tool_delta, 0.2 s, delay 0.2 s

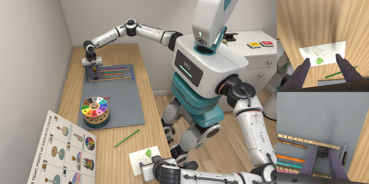R -301 779 908, -1 100 0, -98 0 -22, 32. L 69 748 281, -14 87 48, -96 0 -28, 76. Base. Camera 1640, 1 71 70, 100 -2 0

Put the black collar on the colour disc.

R509501485500500499490 L500500500 B500500500
